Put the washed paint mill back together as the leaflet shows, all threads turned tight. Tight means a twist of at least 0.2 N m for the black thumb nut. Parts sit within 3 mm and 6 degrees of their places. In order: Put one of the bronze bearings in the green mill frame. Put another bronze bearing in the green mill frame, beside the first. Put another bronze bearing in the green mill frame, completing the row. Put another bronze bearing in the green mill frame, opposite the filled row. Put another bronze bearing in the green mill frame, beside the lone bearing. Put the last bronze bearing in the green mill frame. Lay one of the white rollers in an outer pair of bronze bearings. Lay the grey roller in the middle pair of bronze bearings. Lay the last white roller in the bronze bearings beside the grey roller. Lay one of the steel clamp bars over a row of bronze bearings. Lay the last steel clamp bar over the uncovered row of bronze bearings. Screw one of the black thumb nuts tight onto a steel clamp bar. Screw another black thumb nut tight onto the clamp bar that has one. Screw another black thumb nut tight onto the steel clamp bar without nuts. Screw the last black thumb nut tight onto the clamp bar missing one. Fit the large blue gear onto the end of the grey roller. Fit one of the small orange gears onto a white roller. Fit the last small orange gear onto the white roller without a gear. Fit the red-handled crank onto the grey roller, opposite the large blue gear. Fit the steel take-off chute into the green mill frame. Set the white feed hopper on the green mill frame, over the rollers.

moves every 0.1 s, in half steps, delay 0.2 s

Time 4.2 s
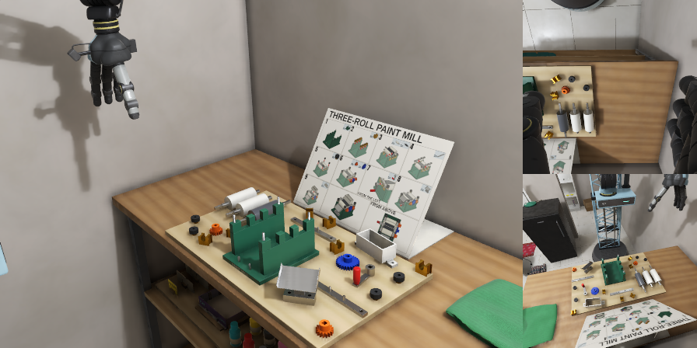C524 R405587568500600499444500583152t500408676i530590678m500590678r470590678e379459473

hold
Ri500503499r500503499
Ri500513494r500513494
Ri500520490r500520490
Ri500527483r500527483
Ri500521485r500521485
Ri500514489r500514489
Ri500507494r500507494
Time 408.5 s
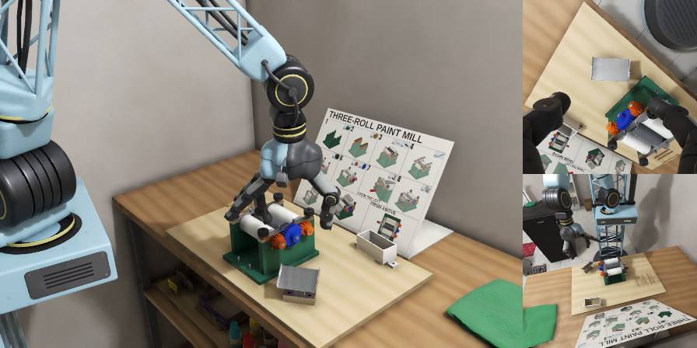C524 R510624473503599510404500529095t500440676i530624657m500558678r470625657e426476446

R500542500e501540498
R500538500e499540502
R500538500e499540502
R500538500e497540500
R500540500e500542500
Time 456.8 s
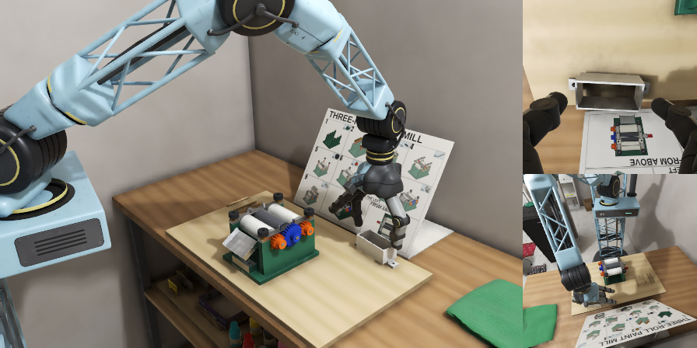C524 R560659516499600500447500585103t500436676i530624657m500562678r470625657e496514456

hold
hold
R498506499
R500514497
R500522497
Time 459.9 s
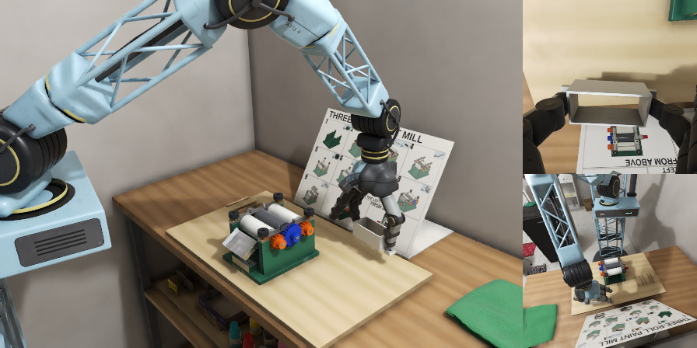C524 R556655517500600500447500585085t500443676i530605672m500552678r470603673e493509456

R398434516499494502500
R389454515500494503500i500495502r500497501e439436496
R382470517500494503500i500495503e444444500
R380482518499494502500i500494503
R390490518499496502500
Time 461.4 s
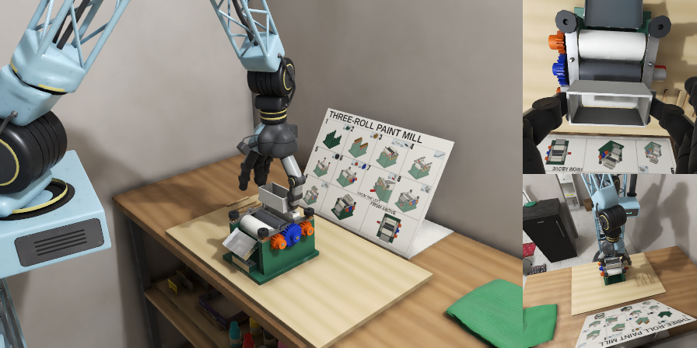C524 R502634524499600500439500579085t500443676i530596676m500552678r470594676e463476461

R498510499502500501500
R500504500
R500502500
R500504500
R499504502
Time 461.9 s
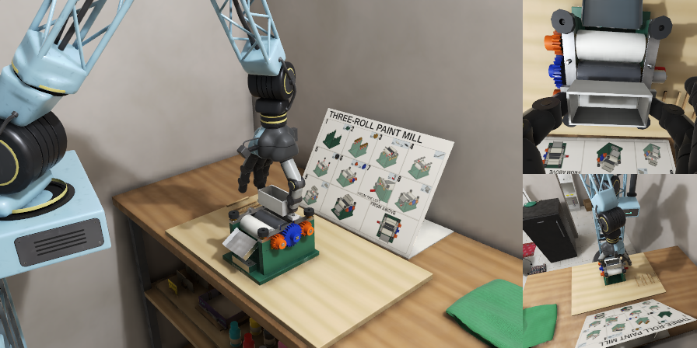C524 R501636524499600501438498579085t500443676i530596676m500552678r470594676e465477460

R499504502
R500504500
R500504500
hold
hold
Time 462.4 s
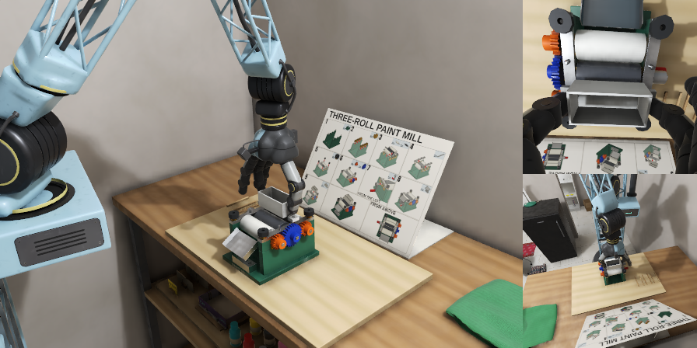C524 R501637525499600501438498579085t500443676i530596676m500552678r470594676e466478461

R500500500
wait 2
R500502500
R500506500
R500508500
R500506500
R500506497
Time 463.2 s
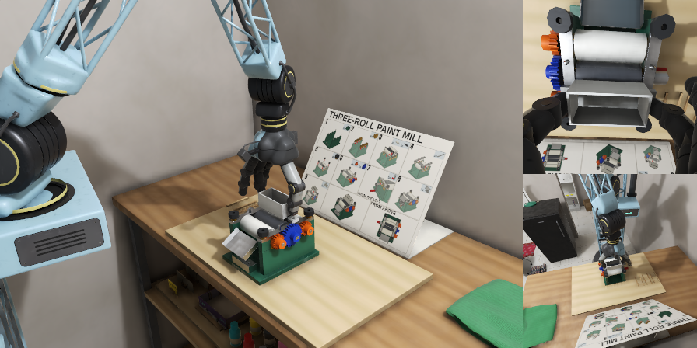C524 R501639525499600501438498579085t500443676i530596676m500552678r470594676e467479462

R501504498
R500502500
hold
hold
Rt500509500m500485499
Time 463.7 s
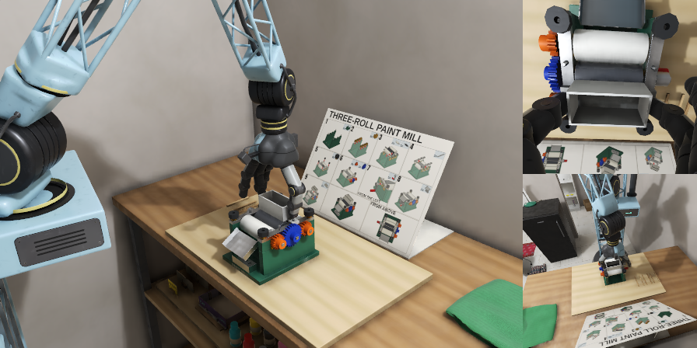C524 R501640525499600501438499579085t500443676i530596676m500552678r470594676e467479462

R500500500t500499500m500499500
Rm500501500
hold
Rt500500501
Rt500500501
R500498500
R500494500t500487500i500527482m500498500r500530481
R498486499t500491500i500527483m500492500r500528483
R497474498t500498500i500515491r500514491
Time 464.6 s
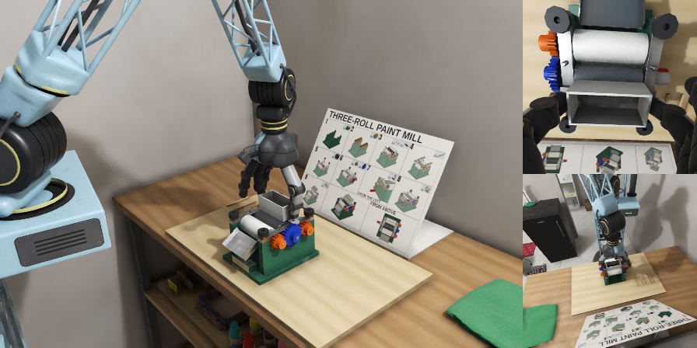C524 R501640525499600501438498579090t500441677i530596676m500554678r470594676e467479462

R496460495t500509501i500494504m500479498r500496503
R490440490t500504499i500505496m500512500r500505495
R482426485m500518500
R479430485m500521500e440464470
R480446486m500507499r500504497
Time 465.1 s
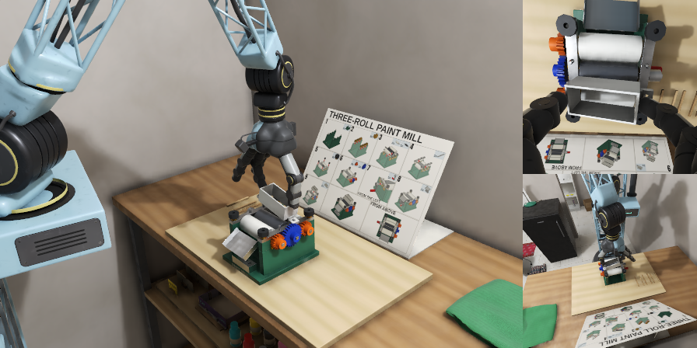C524 R500630524499600501438498579084t500437677i530615665m500545678r470616664e460474459

R488464489t500499500m500499500
R490474493
R495484497
R498492499
hold
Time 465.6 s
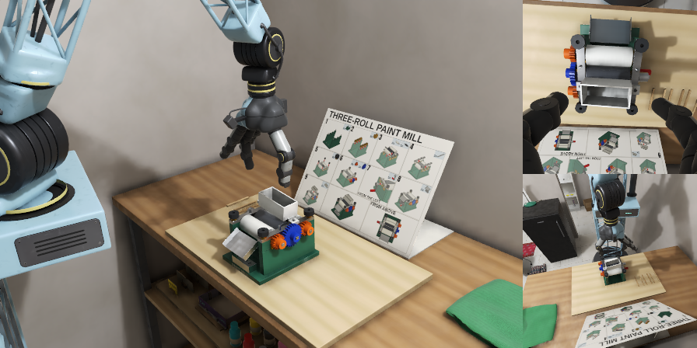C524 R496617520499600501438499579102t500437676i530623659m500562678r470625656e447466454

hold
R498500499
hold
R500502500t500498500m500502500
R508512503t500496500m500504500
R514526505502500501500
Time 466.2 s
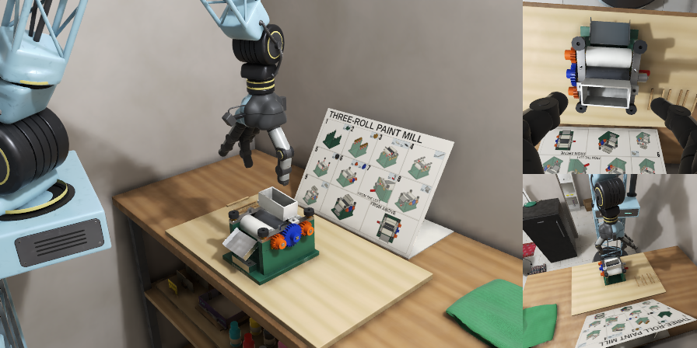C524 R495616520499600501438498579102t500436676i530623659m500562678r470625657e446466453

R521546508505498503500
R526560508508498506500
R522566511508498506500
R517562507507498505500
R508548506
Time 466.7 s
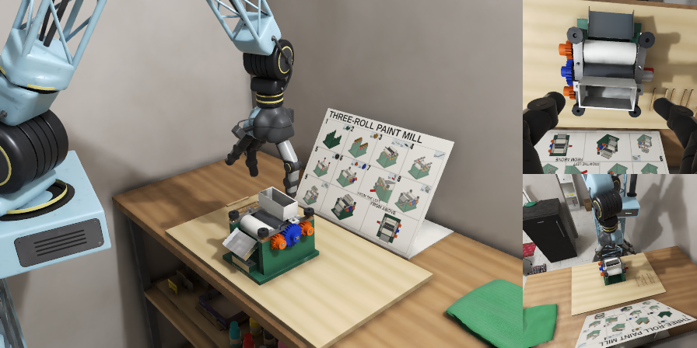C524 R500625522496600504438494578109t500433676i530623659m500565678r470625657e457473453

R505536503
R500520503501500498500
R499510502
hold
hold
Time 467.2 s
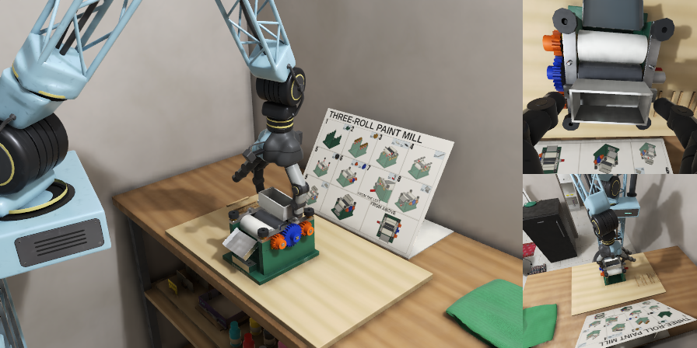C524 R502637523493600507437490577109t500433676i530623659m500565678r470625657e468481453

hold
hold
Rt500506500m500497500
Rt500509500m500494500
Rt500512500m500490500
Rm500489500
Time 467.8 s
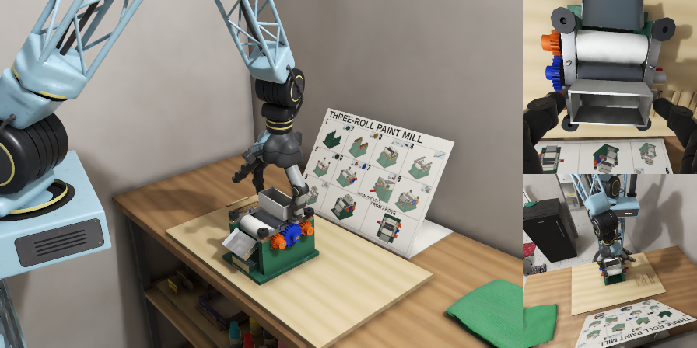C524 R502638523494600507437490577102t500437676i530623659m500563678r470625657e468481453

Rm500489500
Rt500493500m500499500
Rt500500501i500500499m500491500r500498502
Rt500509500i500497503m500480498r500494505
Rt500516499i500493506m500472496r500491508
Ri500492506r500492507
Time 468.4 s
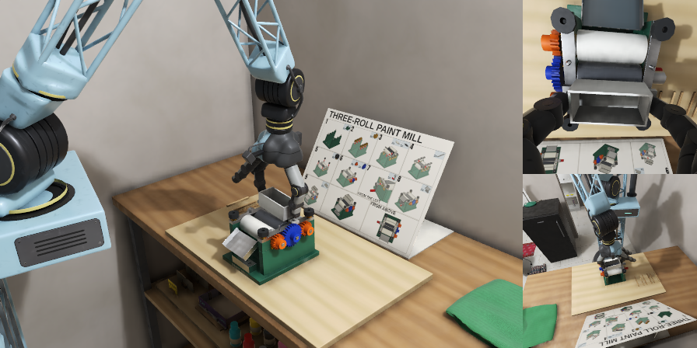C524 R502638523494600507437490577091t500440677i530622659m500555678r470625657e468481454

Rt500518498i500492506m500469495r500492506
Ri500494505r500492506
Ri500493504
R500496500497502498500i500496503r500498501
R499492502493502495500
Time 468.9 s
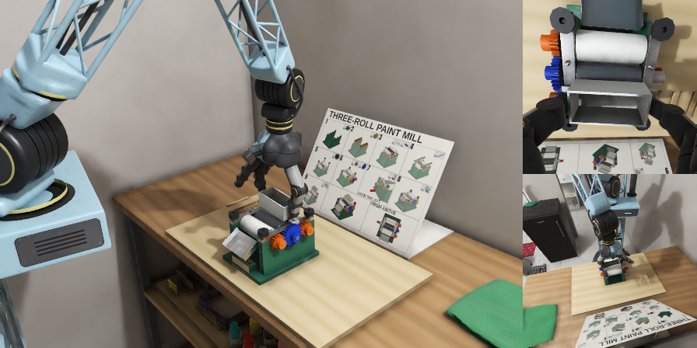C524 R502638524493600507437490577085t500443676i530611668m500552678r470609669e468481453

R498490503492502494500
R499490504492502494500
R499490504492502494500
R498492503493500495500
R499496502
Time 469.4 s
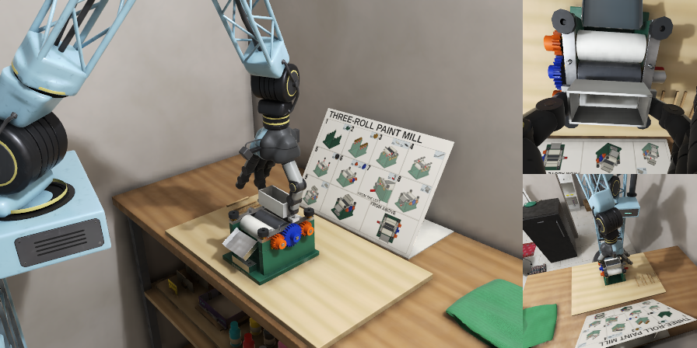C524 R502636524497600503438496579085t500443676i530607671m500552678r470603673e465478459

R500498500498500499500
hold
hold
R499502502
R498506503
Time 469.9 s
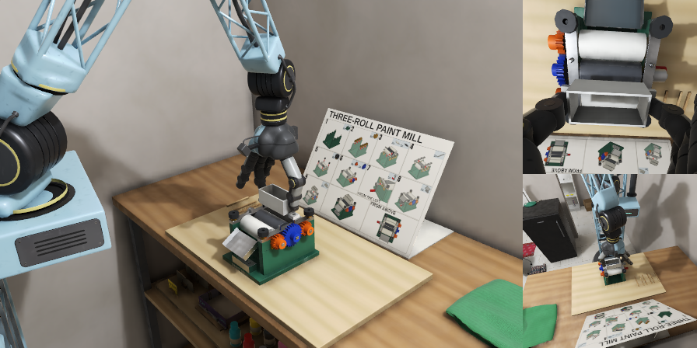C524 R502635524499600500438500579085t500443676i530607671m500552678r470603673e464476462

hold
R498504499
hold
R500504500
R502504501
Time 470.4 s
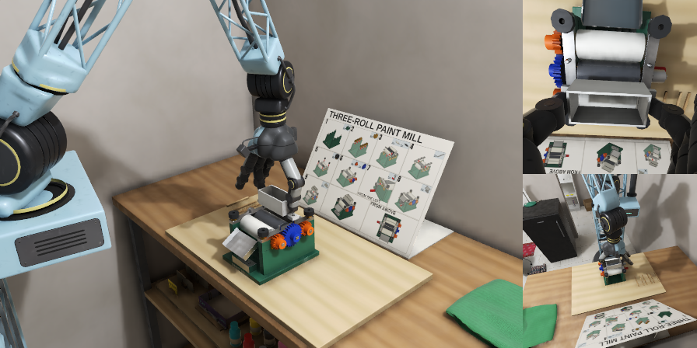C524 R501636525499600499438500579085t500443676i530607671m500552678r470603673e464477463

R500506500
hold
R500500500
hold
hold
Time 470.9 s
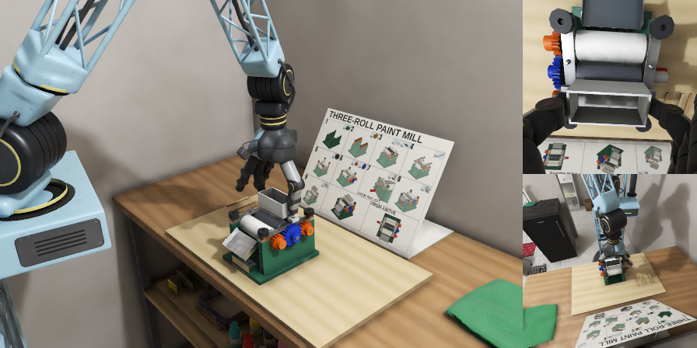C524 R501637525499600500438500579085t500443676i530607671m500552678r470603673e465477463

hold
hold
R500506500
R500512500
R500510500
R499506502
